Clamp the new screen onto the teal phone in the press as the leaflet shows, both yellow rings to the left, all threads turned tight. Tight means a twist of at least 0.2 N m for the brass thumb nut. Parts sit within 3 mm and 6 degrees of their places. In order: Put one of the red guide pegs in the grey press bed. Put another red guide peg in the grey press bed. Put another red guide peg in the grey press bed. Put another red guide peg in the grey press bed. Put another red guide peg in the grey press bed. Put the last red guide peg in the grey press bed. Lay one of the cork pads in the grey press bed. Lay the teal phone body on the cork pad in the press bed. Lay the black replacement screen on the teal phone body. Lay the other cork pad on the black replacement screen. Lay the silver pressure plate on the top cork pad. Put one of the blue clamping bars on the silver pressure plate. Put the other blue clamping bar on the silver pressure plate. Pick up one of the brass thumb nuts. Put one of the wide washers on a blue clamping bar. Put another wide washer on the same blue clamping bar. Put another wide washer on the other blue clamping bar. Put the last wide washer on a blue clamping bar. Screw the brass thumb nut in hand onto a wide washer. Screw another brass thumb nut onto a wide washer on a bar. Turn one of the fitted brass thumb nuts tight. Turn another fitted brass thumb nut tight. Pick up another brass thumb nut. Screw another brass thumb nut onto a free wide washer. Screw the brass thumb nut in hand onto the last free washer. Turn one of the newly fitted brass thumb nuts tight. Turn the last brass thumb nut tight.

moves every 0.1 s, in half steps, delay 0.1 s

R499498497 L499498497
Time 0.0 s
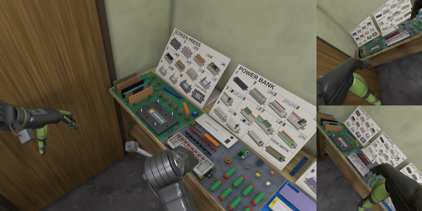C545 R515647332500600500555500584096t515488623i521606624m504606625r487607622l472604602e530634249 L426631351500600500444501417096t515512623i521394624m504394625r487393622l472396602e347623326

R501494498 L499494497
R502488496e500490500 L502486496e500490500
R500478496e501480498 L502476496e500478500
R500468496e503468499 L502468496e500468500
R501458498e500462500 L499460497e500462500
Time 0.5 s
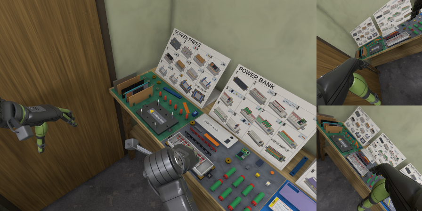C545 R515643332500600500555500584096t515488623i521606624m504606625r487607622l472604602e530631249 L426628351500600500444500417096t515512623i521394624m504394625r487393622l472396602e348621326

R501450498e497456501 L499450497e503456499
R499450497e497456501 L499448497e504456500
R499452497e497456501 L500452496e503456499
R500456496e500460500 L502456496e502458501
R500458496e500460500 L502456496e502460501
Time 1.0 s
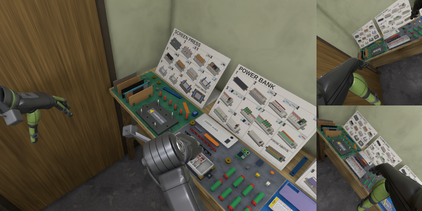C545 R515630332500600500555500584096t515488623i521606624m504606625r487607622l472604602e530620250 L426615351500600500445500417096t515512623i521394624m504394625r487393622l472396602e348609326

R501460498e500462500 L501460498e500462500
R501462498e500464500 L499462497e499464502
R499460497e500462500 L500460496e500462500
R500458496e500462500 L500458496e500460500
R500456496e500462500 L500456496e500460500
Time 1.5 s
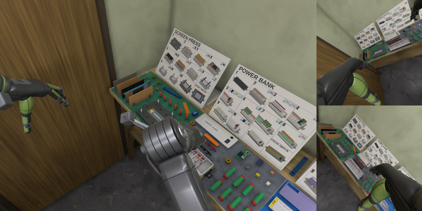C545 R515620332500600500555500584096t515488623i521606624m504606625r487607622l472604602e530609250 L426604351500600500444500417096t515512623i521394624m504394625r487393622l472396602e348599326

R502458496e500462500 L499458497e500460500
R501458498e500460500 L501460498e502460501
R499458497e500460500 L502458496e502460501
R499460497e502462501 L500460496e499462502
R500460496e502462501 L500458496e499460502
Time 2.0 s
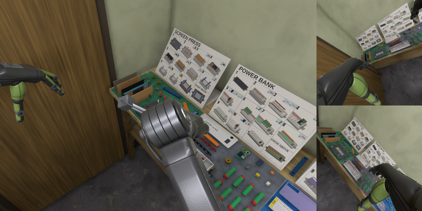C545 R515608332500600500555500584096t515488623i521606624m504606625r487607622l472604602e530598250 L426593351500600500444500417096t515512623i521394624m504394625r487393622l472396602e348587326

R502456496e500458500 L499456497e500458500
R502456496e500458500 L500454496e502458501
R499458497e500460500 L500456496e502458501
R499458497e500460500 L502458496e502458501
R500462496e502462501 L502462496e499462502
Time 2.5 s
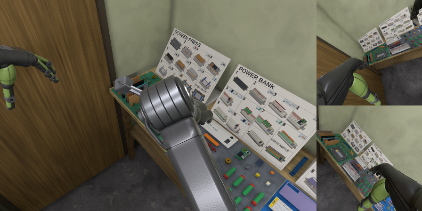C545 R515597332500600500555500584096t515488623i521606624m504606625r487607622l472604602e530586250 L426582351500600500445500417096t515512623i521394624m504394625r487393622l472396602e348576326

R500470496e504468500 L499470497e496466503
R500480496e504480500 L499480497e497478501
hold
hold
hold
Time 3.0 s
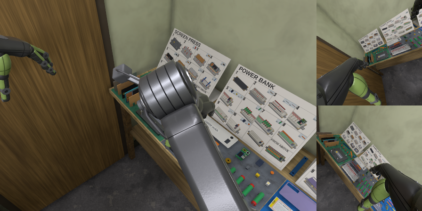C545 R515592332500600500555500584096t515488623i521606624m504606625r487607622l472604602e531579249 L426577351500600500445500417096t515512623i521394624m504394625r487393622l472396602e347569326

hold
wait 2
L502498496
L505502496502502501500
L508506498501504503500
L513508498501506503500e512506511
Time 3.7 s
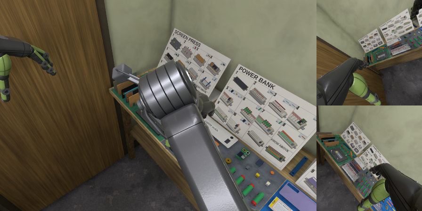C545 R515592332500600500555500584096t515488623i521606624m504606625r487607622l472604602e530579249 L426577351500600501444501417096t515512623i521394624m504394625r487393622l472396602e347569326

L517512498503508504500e517510516
L521518500502512505500e517512518
L525522500502514505500e519514519
L528526499503514506500e522518523
L530532498503516506500e525522525
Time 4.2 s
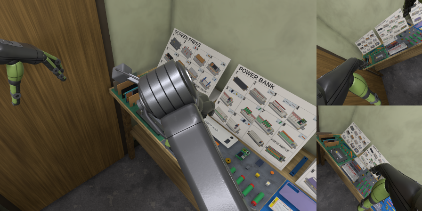C545 R515592332500600500555500584096t515488623i521606624m504606625r487607622l472604602e530579249 L431582352496600502437499423096t515512623i521394624m504394625r487393622l472396602e351572330

L533534497502520505500e527526526
L534538495502522505500e529532527
L537542495504522505500e530538529
L537544495503522504500e530542529
L537548495501524503500e532546529
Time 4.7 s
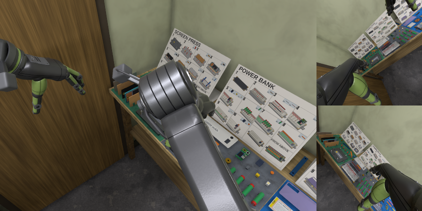C545 R515592332500600500555500584096t515488623i521606624m504606625r487607622l472604602e530579249 L440592352491599506424497436096t515512623i521394624m504394625r487393622l472396602e358579337

L538550493501524503500e531552528
L539552491502526501500e532558526
L537554490501526498500e531562523
L533556488499524497500e527572521
L531554489500524496500e525578518
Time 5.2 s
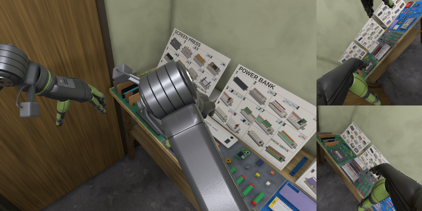C545 R515592332500600500555500584096t515488623i521606624m504606625r487607622l472604602e531579249 L450607351491599509411497455096t515512623i521394624m504394625r487393622l472396602e366594344

L529556488499524493500e523580512
Re499502502 L525556491499520493500e519582508
L521556491498518490500e520586501
L518556491498516490500e514590496
L512556495498514490500e507588490
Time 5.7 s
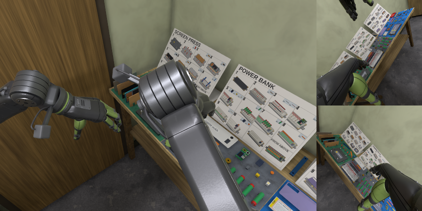C545 R515592332500600500555500584096t515488623i521606624m504606625r487607622l472604602e531579249 L458622349500600509403502475096t515512623i521394624m504394625r487393622l472396602e372616347

L506556497497512489500e504588484
L501556498498508487500e501590478
L497556501499504488500e497586471
R499498497 L492556502498502490500e493582467
L486556506498500490500e491578461
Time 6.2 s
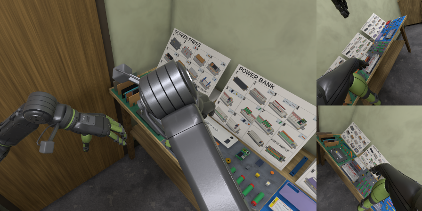C545 R515592332500600500555500584096t515488623i521606624m504606625r487607622l472604602e530579249 L460639349511599507402512484096t515512623i521394624m504394625r487393622l472396602e372640342

L480556508499498493500e486576458
L477556508499496493500e485568456
L473554508500494496500e481562454
L468554510501492498500e481556451
L464554508501490498500e480552449
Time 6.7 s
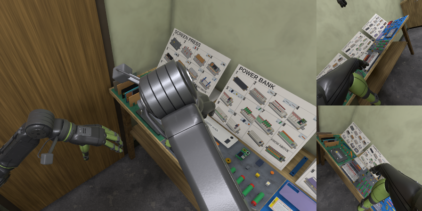C545 R515592332500600500555500584096t515488623i521606624m504606625r487607622l472604602e530579249 L455654352519598506404520481096t515512623i521394624m504394625r487393622l472396602e367660330

L462552507501490498500e479546450
L460548506502490501500e480540453
L459546505501490503500e481532456
L459542505501492503500e480528457
L461538504501492503500e482522461
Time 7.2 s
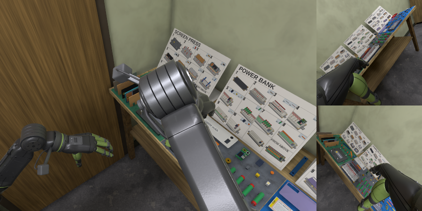C545 R515592332500600500555500584096t515488623i521606624m504606625r487607622l472604602e530579249 L444669355519598509406520472096t515512623i521394624m504394625r487393622l472396602e361672316

L463534501502492505500e485518465
L469528499502492505500e487514468
L471524498503494504500e489512474
L476518499501496503500e491510479
L480514499501496503500e494506486
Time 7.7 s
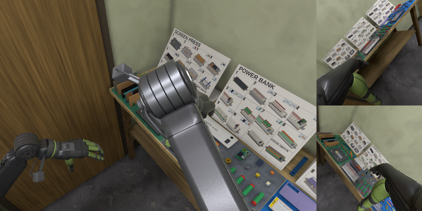C545 R515592332500600500555500584096t515488623i521606624m504606625r487607622l472604602e530579249 L435678356515598511408518466096t515512623i521394624m504394625r487393622l472396602e356677306

L488508498
L494504499
hold
hold
hold
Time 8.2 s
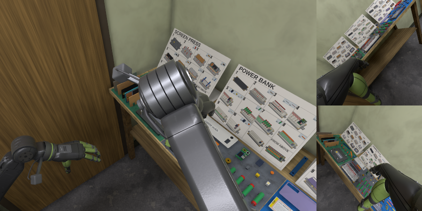C545 R515592332500600500555500584096t515488623i521606624m504606625r487607622l472604602e530579249 L432681356513598512408517464096t515512623i521394624m504394625r487393622l472396602e355678303

hold
L500496496
hold
L500496496
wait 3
R499500497
R498504499502500505500
R494514503503502511500
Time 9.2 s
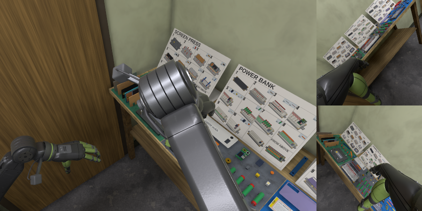C545 R515592332500600500555500584096t515488623i521606624m504606625r487607622l472604602e530579249 L432680356513598512408517464096t515512623i521394624m504394625r487393622l472396602e355678303

R489524508503502515500e507514499
R483534511504502522500e510516498
R477542513505504530500e513524498
R473550513505508537500e516534500
R467556512504512543500e518538496
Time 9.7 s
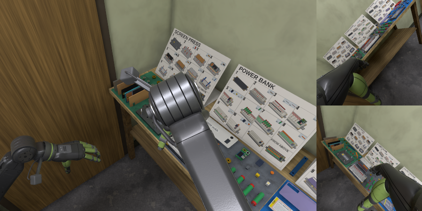C545 R510600336482598504556507583096t515488623i521606624m504606625r487607622l472604602e533584249 L432680356513598512408517464096t515512623i521394624m504394625r487393622l472396602e355678303

R459558512504514552500e520540492
R455562512502516560500e521552495
R450560510500520568500e522556493
R443554508496524575500e520556488
R437540507494526580500e516552486
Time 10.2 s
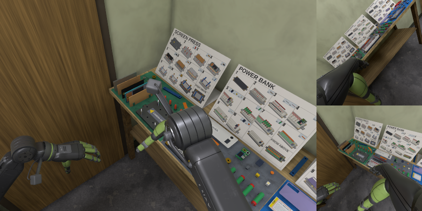C545 R497616340436576511556536574096t515488623i521606624m504606625r487607622l472604602e539596247 L432680356513598512408517464096t515512623i521394624m504394625r487393622l472396602e354678303

R433524507492526584500e513554489
R431500511493524587500e508552498
R434478517493522587500e504548500 Le503496499
R443460522493522589500e500540504
R455456526490524592500e495544509 L499500497499498502500
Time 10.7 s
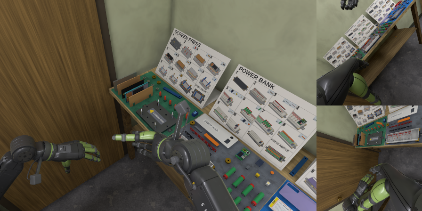C545 R478617345404511527525576560096t515488623i521606624m504606625r487607622l472604602e542610245 L432680356513598512408517464096t515512623i521394624m504394625r487393622l472396602e354678303

R472444528487526593500e494542506
R493452530482530594500e493544505 L499498497500500500500
R515468535476532596500e492542507
R532488537472534596500e490546506
R548512537465538597500e491546504
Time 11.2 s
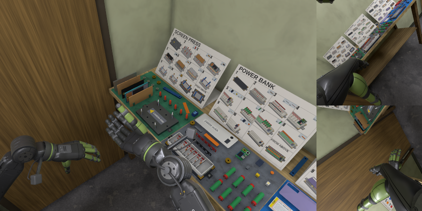C545 R474603355439442554466581548096t515488623i521606624m504606625r487607622l472604602e540621246 L432681356513599511408516464096t515512623i521394624m504394625r487393622l472396602e355678303

R559534534460540597500e490544502
R565568528455540594500e488546501
R565594519450542589500
R558620506447544587500
R545638488443544583500
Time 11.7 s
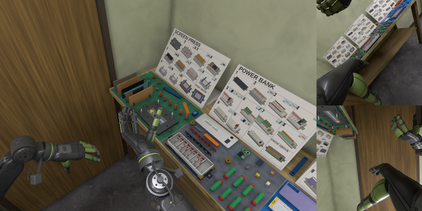C545 R493617365520453586423546544096t515488623i521606624m504606625r487607622l472604602e537633247 L431680356513599512408516464096t515512623i521394624m504394625r487393622l472396602e355678303

R531652467439544576500
R516658449437546571500
R502654433436546566500
R491634423439548563500
R491602427448554563500
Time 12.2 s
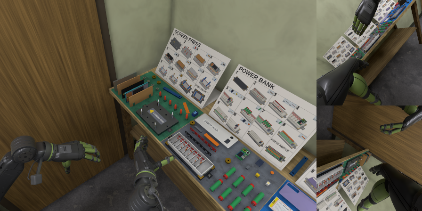C545 R502662355562534570422518560096t515488623i521606624m504606625r487607622l472604602e533644246 L431681356513599511408516464096t515512623i521394624m504394625r487393622l472396602e355678303

R493560444464562563500
R503520470482566559500
R510494490495566552500
R517484498501564546500
R518482500503562542500
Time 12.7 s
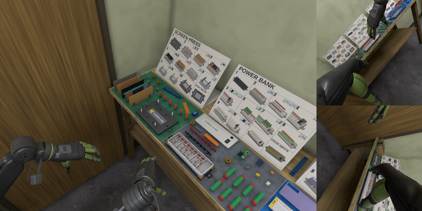C545 R501679342551583521460502592096t515488623i521606624m504606625r487607622l472604602e526654247 L431681356513599511408516464096t515512623i521394624m504394625r487393622l472396602e355678303

R516486500504558539500
R514488499506552535500
R515490497504548531500
R512494495502544530500
R510496494502540526500
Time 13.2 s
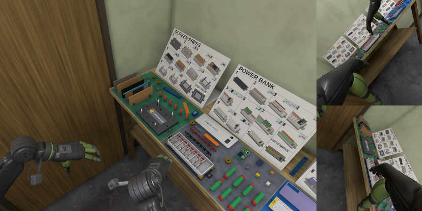C545 R504676341523597503513494599096t515488623i521606624m504606625r487607622l472604602e520658250 L431681356513599511408516464096t515512623i521394624m504394625r487393622l472396602e355678303

R510496494502534522500
R507496495502528517500
R507498495501522514500
R505498496499516511500
R502498496499510506500
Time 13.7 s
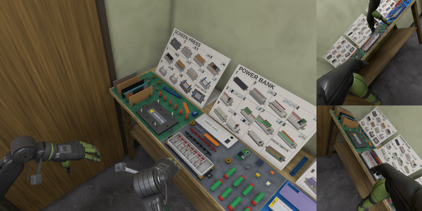C545 R505676340503600500543498590096t515488623i521606624m504606625r487607622l472604602e517660251 L431681356513599511408516464096t515512623i521394624m504394625r487393622l472396602e355678303

R502498496501504503500
R502498496
hold
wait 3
R500496496
hold
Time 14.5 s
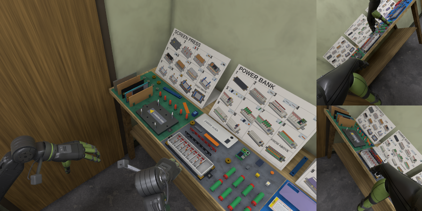C545 R506676340500600500547500588096t515488623i521606624m504606625r487607622l472604602e516661252 L431681356513599511408516464096t515512623i521394624m504394625r487393622l472396602e355678303

hold
R502498496
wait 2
Rr500499500
Ri501500500m501500500r500482501l500495503
Ri502500500r501452490l503467506
Ri502500500m502500500r502438461l507440489
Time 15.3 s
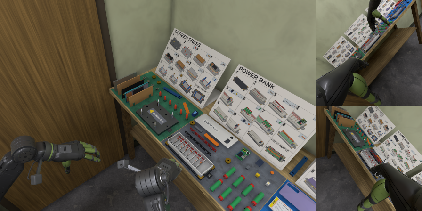C545 R506676340500600500547500588096t515488623i521606624m504606625r487602622l472603603e516660252 L431681356513599511408516464096t515512623i521394624m504394625r487393622l472396602e355678303

Rr502456449l507443460
Rl502471455
Rr501498481
Rl501501489
Rr500500495l501500495
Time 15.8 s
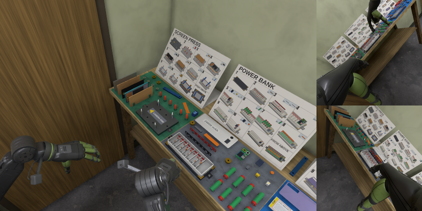C545 R506676340500600500547500588096t515488623i523606624m506606625r490540571l478539564e516661252 L431681356513599511408516464096t515512623i521394624m504394625r487393622l472396602e355678303

Lr500501500
Li501500500m501500500r500518501l500505503
Li502500500r500547490l503533506
Li502500500m502500500r502562461l507560489
Lr503544450l507557460
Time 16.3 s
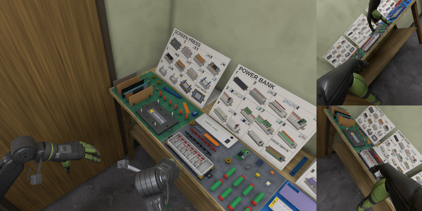C545 R506676340500600500547500588096t515488623i523606624m506606625r490540566l479539559e516660252 L431681356513599511408516464096t515512623i522395624m505394625r487415622l473406607e355678303

Lr502518458l502529455
Ll501505470
Ll501499489
Lr500500497l501500496
B503502500
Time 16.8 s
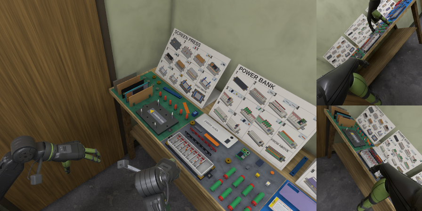C545 R506676340500600500547500588096t515488623i523606624m506606625r490540566l479539559e516660252 L431681356513599511408516464096t515512623i523394624m506394625r490460568l478461562e355678303

Ll500500499 B509505499
B516508499
B523512499
B529515498
B535518497
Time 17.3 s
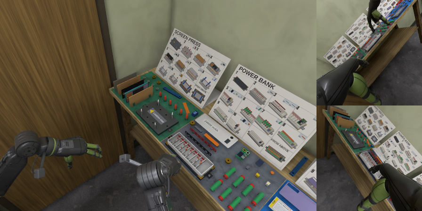C545 R507676346500600500547500588096t515488623i523606624m506606625r490540566l479539559e517660259 L433680362513598512408516464096t515512623i523394624m506394625r490460566l479461560e356678311

B540521497
B544524497
B548526497
B552528496
B555529496
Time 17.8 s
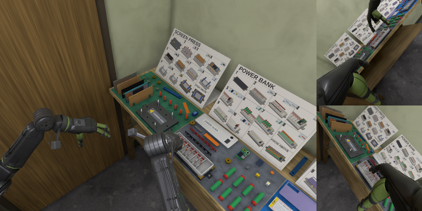C545 R511676371500600500548500588096t515488623i523606624m506606625r490540566l479539559e520660283 L437680388513598511408516465096t515512623i523394624m506394625r490460566l479461560e359678337

B558530496
B559530496
B559531496
B558531496
B557530496
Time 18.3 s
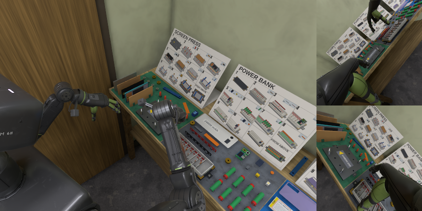C545 R517676405500600500550500587096t515488623i523606624m506606625r490540566l479539559e524660317 L443681423513599511407516466096t515512623i523394624m506394625r490460566l479461560e365678373

B555529496
B552527496
B548525497
B544524497
B540521497
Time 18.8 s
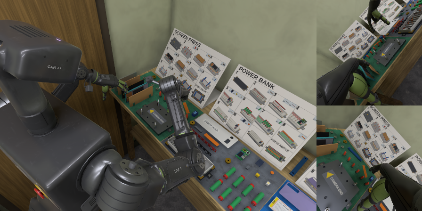C545 R523676437500600500551500586096t515488623i523606624m506606625r490540566l479539559e529661348 L449681456513599511407516468096t515512623i523394624m506394625r490460566l479461560e370678407

B534518497
B528515498
B522512499
B516508499
L500496496 B509504499
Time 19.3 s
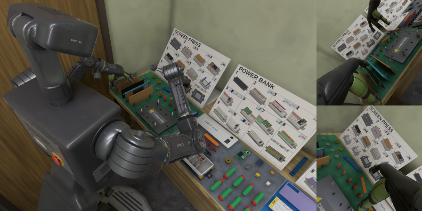C545 R526676456500600500552500586096t515488623i523606624m506606625r490540566l479539559e532661367 L453681476513599511406516469096t515512623i523394624m506394625r490460566l479461560e373678427

hold
hold
hold
hold
hold
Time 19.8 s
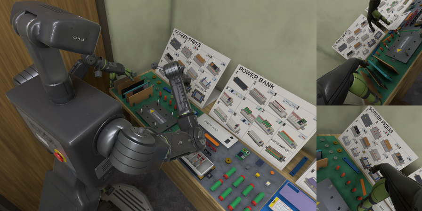C545 R527676457500600500552500586096t515488623i523606624m506606625r490540566l479539559e533661369 L454680478513598511406516469096t515512623i523394624m506394625r490460566l479461560e374678430

hold
hold
hold
R498522495t500503501i501496501m500496500
R498552495t500512501i501485501m500488500
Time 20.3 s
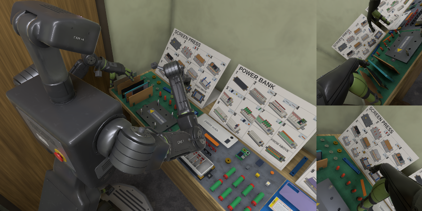C545 R527676458500600500552500586096t515488623i523606624m506606625r490540566l479539559e533660370 L454680478513599511406516469096t515512623i523394624m506394625r490460566l479461560e374678430

R499572493m500488500 L501498498
R498578492502500501500t500513500i500489500m500488500
R497566494t500511500i500489500m500488500
R498546495503502499500t500513500i500488500m500488500
R499522497t500514500i500489500m500488500
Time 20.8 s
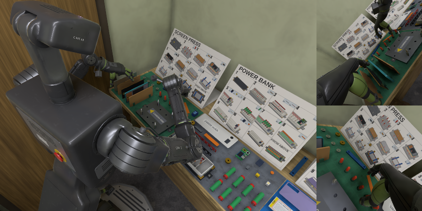C545 R526694457499600500552500586069t515504624i524587626m506590625r490540566l479539559e530668363 L454681478513599511406516469096t515512623i523394624m506394625r490460566l479461560e374678430

R499508497500500500500t500511500i500488500m500488500
Rt500510500i500495500m500488500
Rt500508500i500494500m500495500
Rt500502500i500496500m500495500
Rt500503500
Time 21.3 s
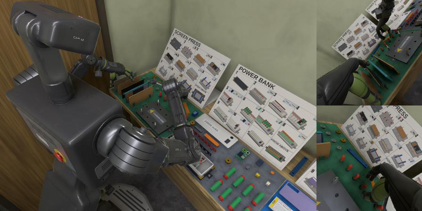C545 R526697457500600501552500585036t515521624i524573626m506572625r490540566l479539559e529669362 L454680478513599511406516469096t515512623i523394624m506394625r490460566l479461560e374678430

Rt500503499i499497499m500497499
Rt501512497i499494498m500494498r500500498l500500498
Rt500501500i500501500m501500500r500500501l501500500
Ri500502501m500502501r500500501l500500501
Rm500503501
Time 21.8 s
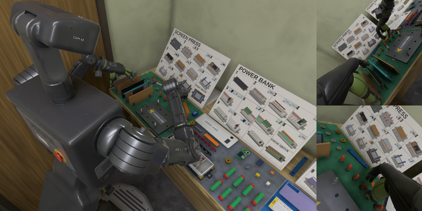C545 R526697457500600501552500585022t516529623i523566624m506566624r490540565l479539558e529669362 L454680478513599511406516469096t515512623i523394624m506394625r490460566l479461560e374678430

Ri500501500
R500500496t500504500i500495500m500495500
R500512496t500505500
R500526496t500505500i500495500m500495500
R500526496t500504500i500494500m500495500
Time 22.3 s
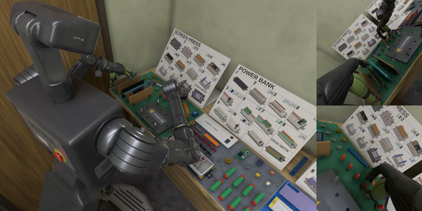C545 R526699457500600501552500585021t515529624i523565626m506565625r490540566l478539560e529669362 L454680478513599511406516469096t515512623i523394624m506394625r490460566l479461560e374678430

R500516496t500503500i500495500m500495500
R499506497t500503500i500494500m500495500
Rt500504500i500494500m500495500
Rt500504500i500494500m500495500
Rt500504500i500494500m500495500
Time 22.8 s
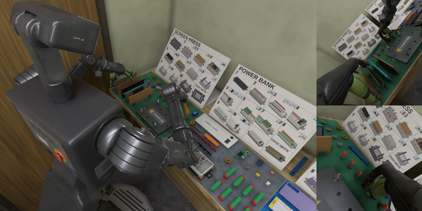C545 R526703457500600501552500585008t515534624i524557626m506558625r490540566l478539560e528671361 L454680478513599511406516469096t515512623i523394624m506394625r490460566l479461560e374678430

Rt500499500i500494500m500495500
Rt500503499i500498499m500499499
Rt500508498i499497498m500498498r500500498l501500498
Rt501514496i499497498m500497497r500500497
Ri499496498m500495498l501500497
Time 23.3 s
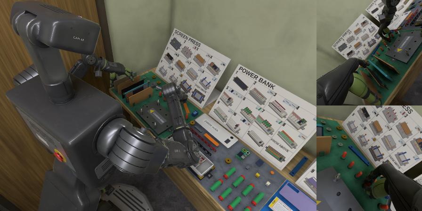C545 R526702457500600501552500585004t515535624i524553626m506556625r490540565l479539559e528671361 L454681478513599511406516469096t515512623i523394624m506394625r490460566l479461560e374678430

R501496498i498494498m499493498r500500497
R501488498m499493497r500500497l501500497
R500476496r500500497
R495462493r500500497l500500498
R485454485r500500497l500500498
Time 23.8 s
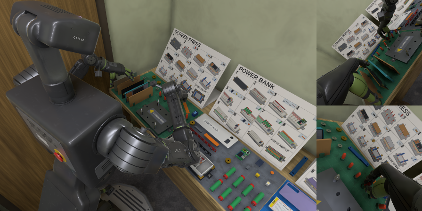C545 R526699456500600501552499585003t515536624i523553626m506555625r490540561l479539555e528670361 L454681478513599511406516469096t515512623i523394624m506394625r490460566l479461560e374678430

R464464465e506502489
R444480448r500501498l500501498
R434490438
R430492436
R430494436r500501499l500501499
